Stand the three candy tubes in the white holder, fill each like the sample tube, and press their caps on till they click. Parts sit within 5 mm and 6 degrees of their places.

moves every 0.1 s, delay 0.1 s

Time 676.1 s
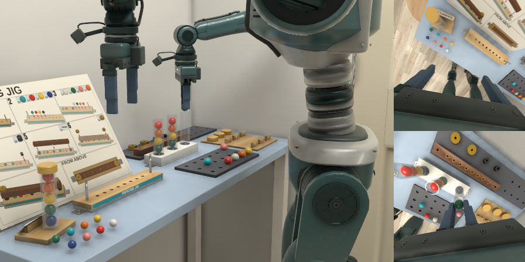C513 R490571638500600500480500598020e562500652 L461547506500600499520501598110e471468436

R500502500
hold
hold
R500498500
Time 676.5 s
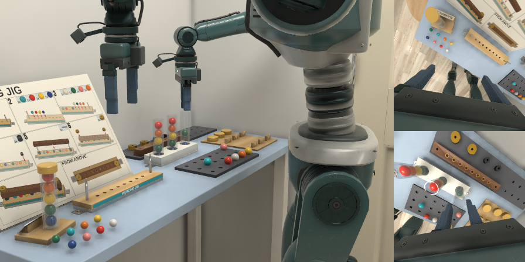C513 R490572638500600500480500598032e562500652 L461547506500600499519501598110e471468436

R502491500
R506485499
R520486494
R536493489500500500503
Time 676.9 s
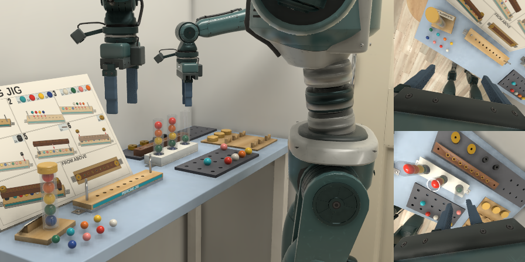C513 R491568638500600500480500598032e563498652 L461547506500600499519501598110e471468436

R547506487
R550518486
R549525485
R548527485
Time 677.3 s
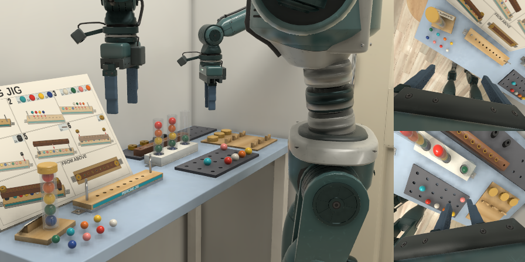C513 R511572633500600501480499598035e575487653 L461547506500600499519501598110e471468436

R549528486499500500500
R548528486
R542530488
R533531490
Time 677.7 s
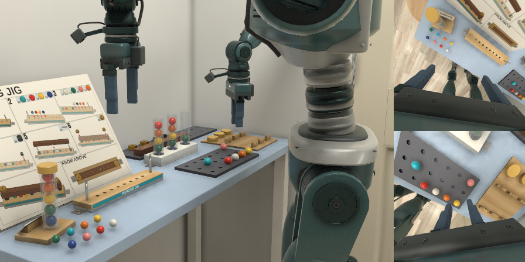C513 R531583627500600500480500598035e581478651 L461547506500600499519501598110e471468436

R519526494
R507519498
R501512500
R500507500
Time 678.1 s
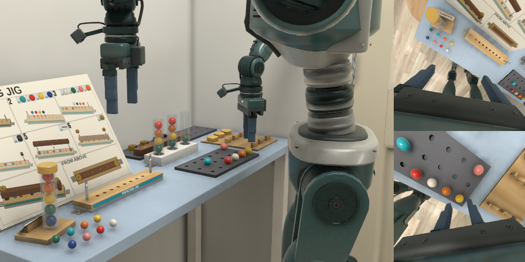C513 R537594625500600500480500598035e580481652 L461547506500600499519501598110e471468436

hold
R500501500
hold
hold
R500507500
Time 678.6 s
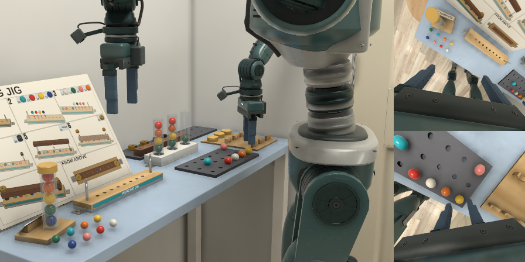C513 R537595625500600500480500598035e579483652 L461547506500600499519501598110e471468436

R500514500
R500518500
R500516500
R500510500
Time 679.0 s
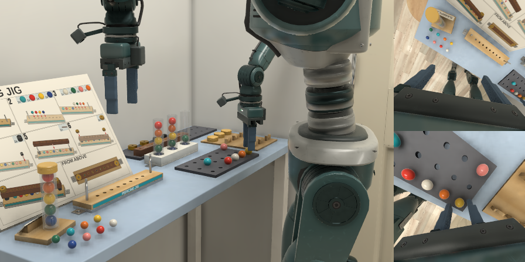C513 R537600625500600500480500598035e578487652 L461547506500600499520501598110e471468436

hold
hold
R500500500500500499482
hold
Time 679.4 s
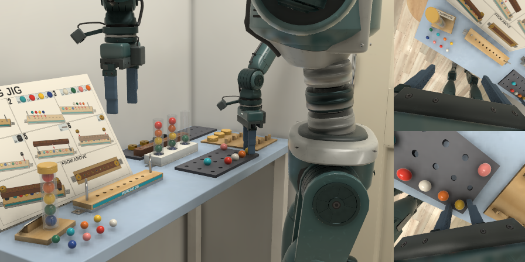C513 R537602625500600500480500598035e577489652 L461547506500600499519501598110e471468436

hold
hold
R500498500
R500492500
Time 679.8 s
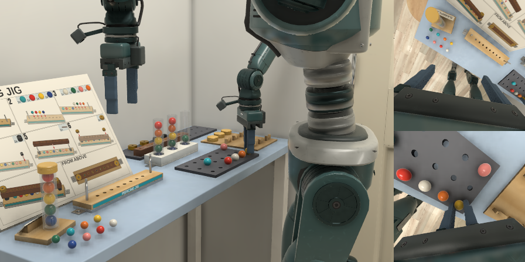C513 R537602625501600500480500598020e577489652 L461547506500600499519501598110e471468436

R499484501500500500497
R493474503500500500497
R486467504500500500497
R474465507500500501497
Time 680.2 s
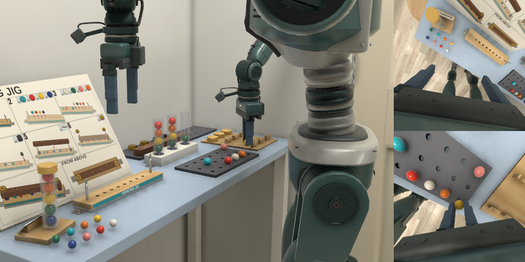C513 R535594626500600500480500598020e578485652 L461547506500600499519501598110e471468436

R465467510500500500497
R459469512500500500497
R458470512500500500497
R458471512500500500497
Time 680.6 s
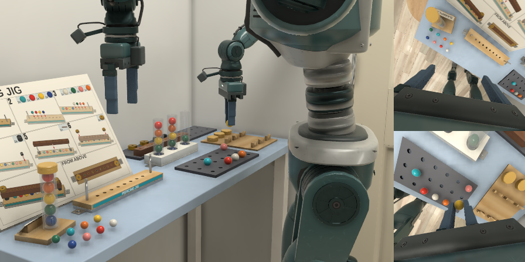C513 R523582629500600500480500598020e579482652 L461547506500600499519501598110e471468436

R458471512500500500497
R457473512
R456477513
R457487512500500500497
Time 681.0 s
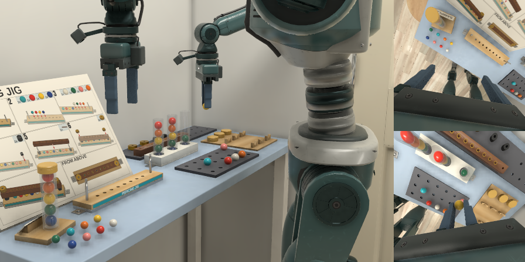C513 R503568635500600500480500598020e574489653 L461547506500600499520501598110e471468436

R462498511500500500497e471523499
R475507507
R488510504
R497509501
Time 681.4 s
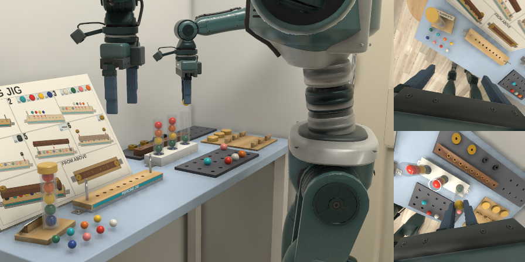C513 R490567638501600499480501598020e563498652 L461547506500600499520501598110e471468436

R499506500
hold
hold
hold
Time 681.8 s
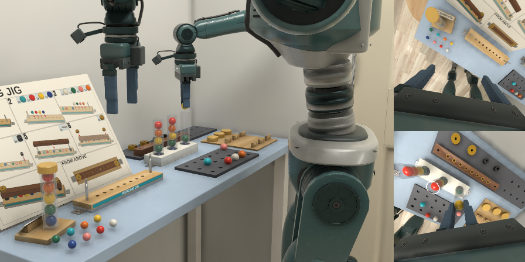C513 R489570638500600500480500598020e562500652 L461547506500600499519501598110e471468436

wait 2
R500503500
R500506501
R500506500
R500504500500500500512
hold
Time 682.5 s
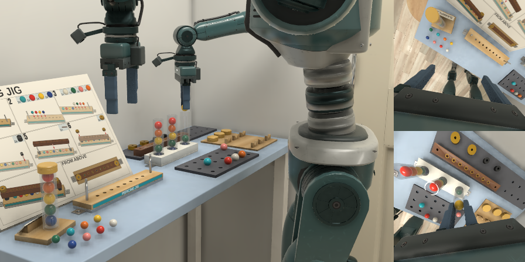C513 R489571638500600500480501598020e561500652 L461547506500600499519501598110e471468436

hold
hold
R500498500
R502492499
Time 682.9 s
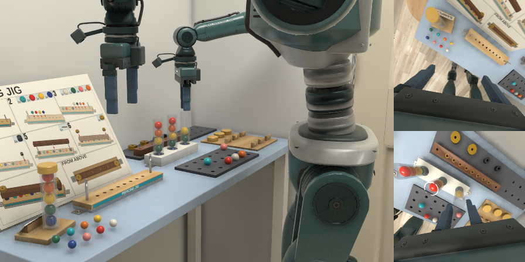C513 R489572638500600500480501598032e561500652 L461547506500600499519501598110e471468436

R505485498
R518485491
R532492483500500500503
R542506478
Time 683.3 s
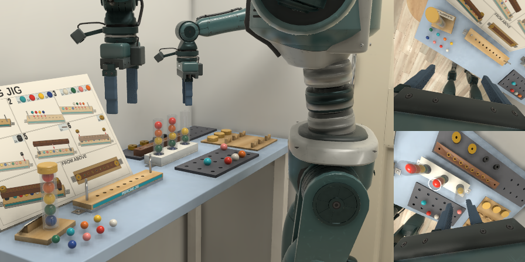C513 R491568638500600500480500598032e564497653 L461547506500600499519501598110e471468436

R544518477
R544525476
R544528477
R544528477
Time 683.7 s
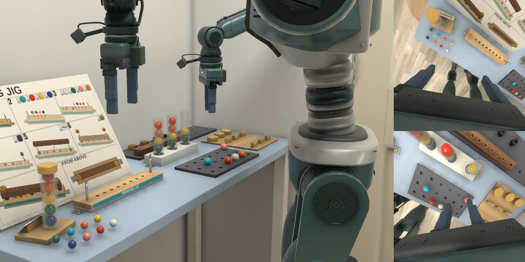C513 R510573628500600500480500598035e574488653 L461547506500600499519501598110e471468436

R542529478
R536530480
R528531484
R517526491
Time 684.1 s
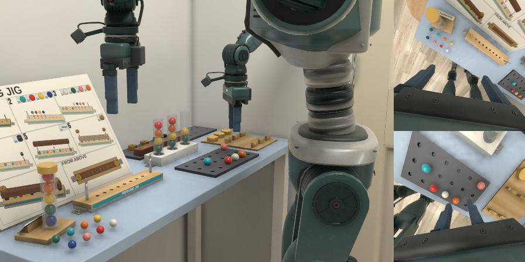C513 R527585619500600500480500598035e577485652 L461547506500600499519501598110e471468436

R507519497
R501511500
R500507500
hold
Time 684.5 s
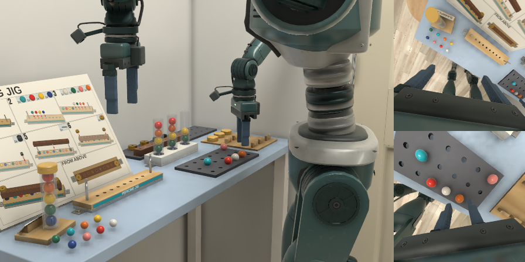C513 R532594617500600500480500598035e576490652 L461547506500600499519501598110e471468436

hold
hold
R500507501
R500514501
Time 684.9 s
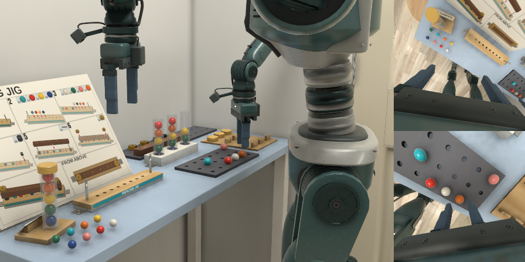C513 R532595616500600500480500598035e576491652 L461547506500600499519501598110e471468436

R500518500
R500516499
R500510499
R500503500
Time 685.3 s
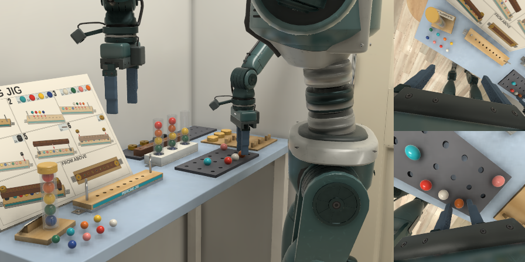C513 R532600617500600500480500598035e574495652 L461547506500600499519501598110e471468436

hold
R500500500500500500482
R500500500
hold
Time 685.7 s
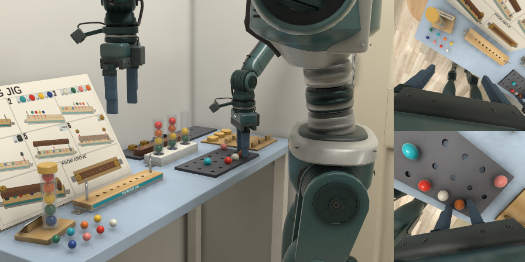C513 R532602617500600500480500598032e574496652 L461547506500600499519501598110e471468436

hold
R500499500
R500493500
R498484501500500500497
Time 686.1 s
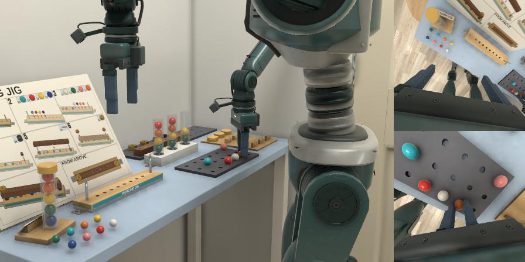C513 R532602617500600500480500598020e574496652 L461547506500600499519501598110e471468436

R494474503500500500497
R488468506500500500497
R478466512500500500497
R469467516500500500497
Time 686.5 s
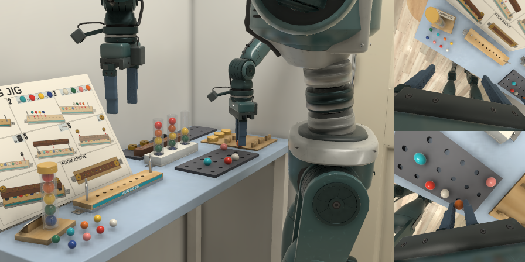C513 R529592618500600500480500598020e576489652 L461547506500600499519501598110e471468436

R464468519500500500497
R463469520500500500497
R463470520
R463470519500500500497
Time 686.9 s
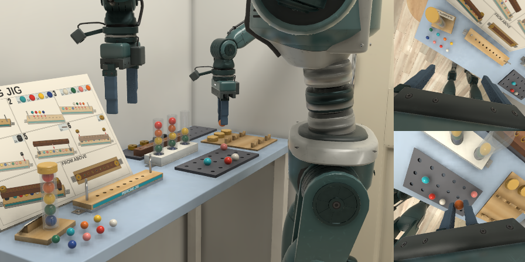C513 R515578625500600500480500598020e575487653 L461547506500600499519501598110e471468436

R461472520500499500497
R460477521
R462488520500500500497e476518500
R466498518
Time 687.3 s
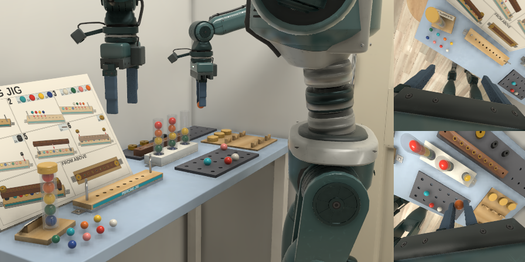C513 R499567633500600499480501598020e569493653 L461547506500600499520501598110e471468436

R478506512501500501500
R490511505
R498510502
R499506501
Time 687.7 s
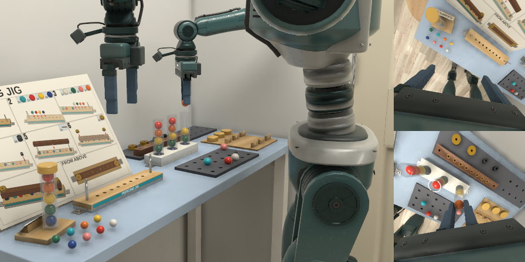C513 R490568638500600500480500598020e562499652 L461547506500600499520501598110e471468436

hold
hold
hold
hold
R500503499
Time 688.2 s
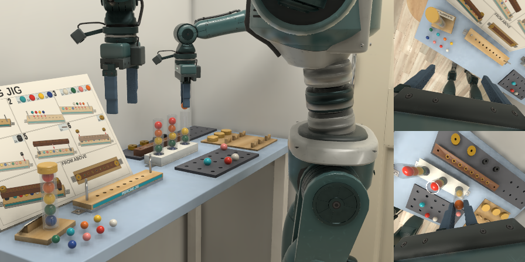C513 R489569639500600500480500598020e562499652 L461547506500600499519501598110e471468436

R500506499
R500506499
R500504500500500500512
hold
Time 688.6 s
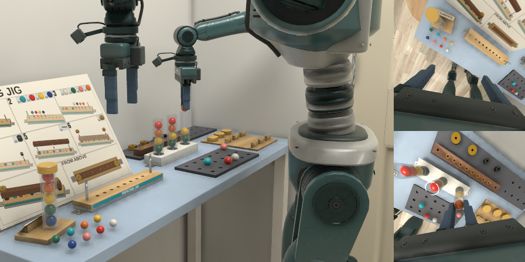C513 R489571638500600500480500598020e562500652 L461547506500600499519501598110e471468436

hold
hold
R500498500
R501492499
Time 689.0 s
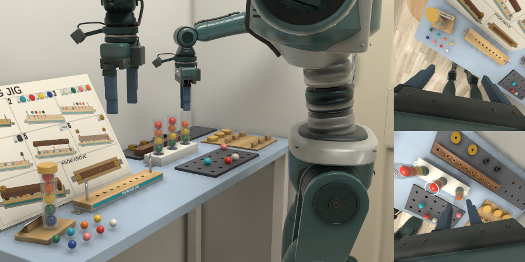C513 R489572638500600500480500598032e561500652 L461547506500600499519501598110e471468436

R504485495
R514486483
R523492470500500500503
R530506462
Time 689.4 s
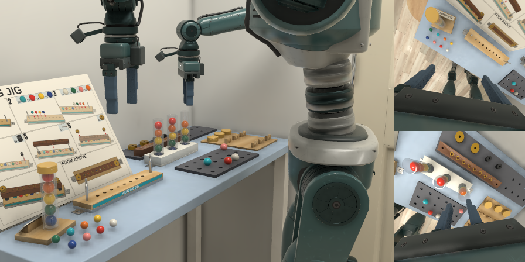C513 R493567634500600500480500598032e564498652 L461547506500600499519501598110e471468436

R532518460
R532526460
R532527460
R532528459
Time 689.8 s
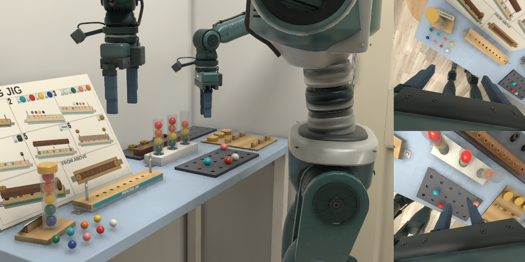C513 R506575617500600501480499598035e568496653 L461547506500600499519501598110e471468436

R531528461
R526530466
R521531473
R513526484499500499500
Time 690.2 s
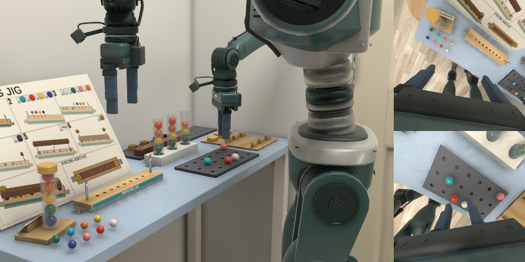C513 R518587602499600501480499598035e568502652 L461547506500600499519501598110e471468436

R505519494
R500512499
R500507500
hold
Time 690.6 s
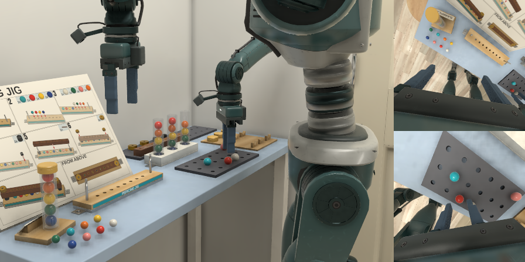C513 R520594599500600500480500598035e566508650 L461547506500600499519501598110e471468436

R500501500
hold
hold
R500507500
R500514500
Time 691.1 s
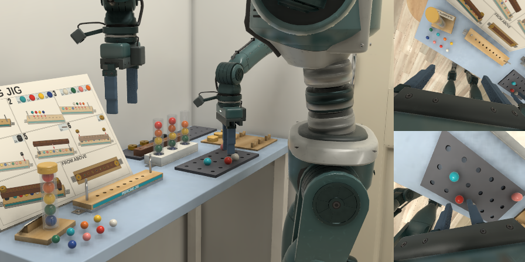C513 R520595599500600500480500598035e566508650 L461547506500600499519501598110e471468436

R501518500
R501516500e496507498
R500510500e496504499
Re498501500
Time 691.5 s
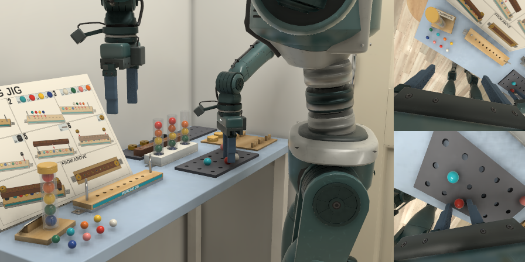C513 R521601600501600500480500598035e565512649 L461547506500600499519501598110e471468436

hold
R500500500500501501482
hold
R500500500500500500500
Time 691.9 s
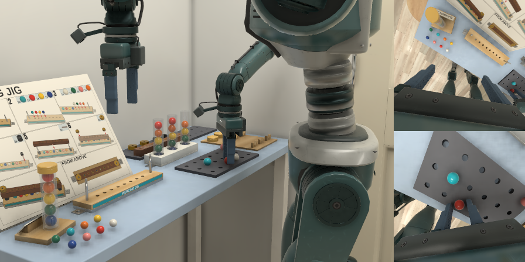C513 R520602599500600500480500598029e565512649 L461547506500600499520501598110e471468436

hold
hold
hold
R500498500500500500497
R500492500500500500497
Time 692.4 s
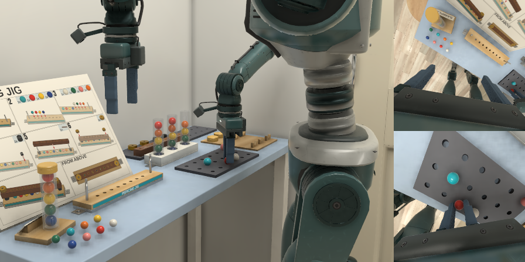C513 R520602599500600500480500598020e565512649 L461547506500600499519501598110e471468436

R499484502
R495474506
R491467512
R484466520
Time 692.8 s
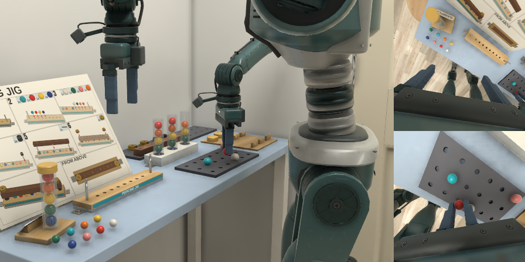C513 R520596600500600500480500598020e566508650 L461547506500600499519501598110e471468436

R477467528
R473469533
R473470534
R473470535501500500500
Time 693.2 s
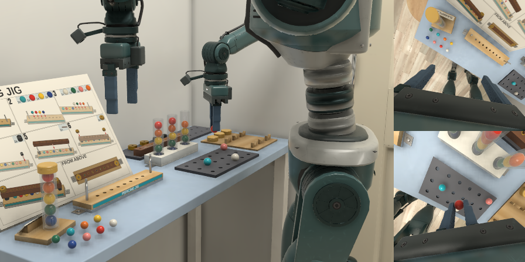C513 R511582611500600499480500598020e568499652 L461547506500600499519501598110e471468436

R473471535
R472473536
R471477536
R472487534
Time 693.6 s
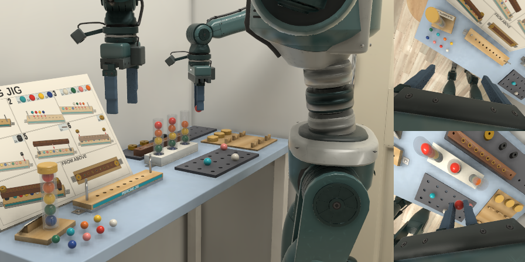C513 R498568627500600500480500598020e567495653 L461547506500600499520501598110e471468436

R476497531
R484506521
R493510510
R498510503
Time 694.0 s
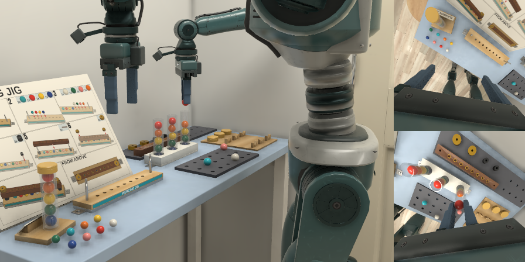C513 R490567638500600500480500598020e562499652 L461547506500600499520501598110e471468436

R499507501
hold
hold
hold
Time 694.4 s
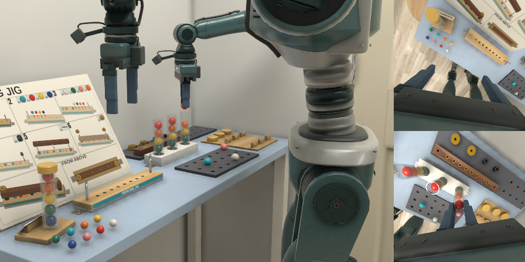C513 R489570638500600500480500598020e562500652 L461547506500600499519501598110e471468436

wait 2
R501503499
R501506499
hold
R500503500500500500512
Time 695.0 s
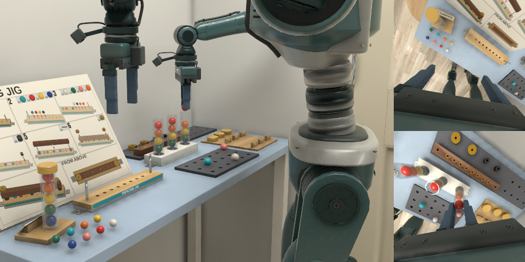C513 R490571638500600500480500598020e562500652 L461547506500600499519501598110e471468436

hold
hold
hold
R500499501
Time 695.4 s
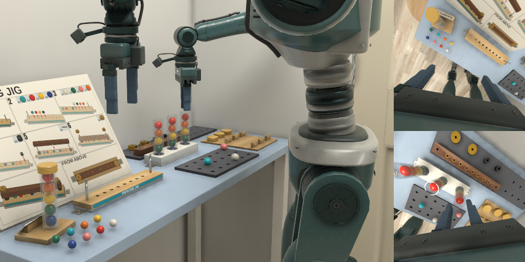C513 R490572638500600500480500598032e562500652 L461547506500600499519501598110e471468436

R500493501
R502487504500500500511
R510485513
R518490523500500500514
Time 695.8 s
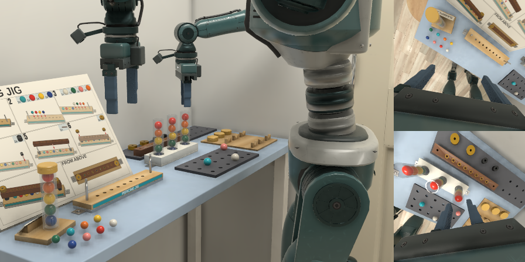C513 R490568639500600500480500598038e562499652 L461547506500600499519501598110e471468436

R523503531
R525517534
R525528533
R524532532
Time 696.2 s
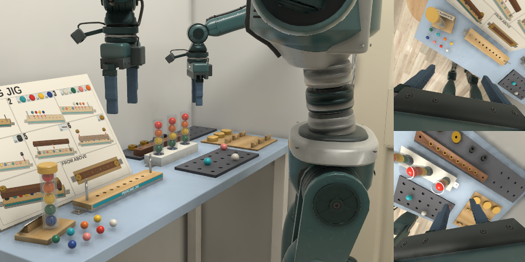C513 R500571652500600500480500598048e570492653 L461547506500600499520501598110e471468436

R523534531
R523534530
R518534524
R513533517
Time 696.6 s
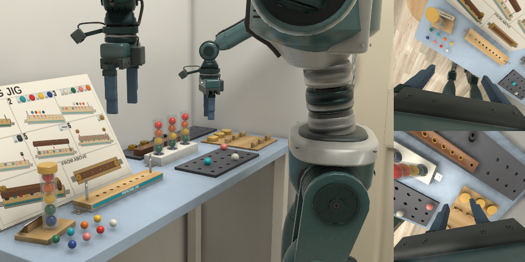C513 R508584664500600500480500598048e573492653 L461547506500600499519501598110e471468436

R507526508
R503516503
R500508500
R500505500
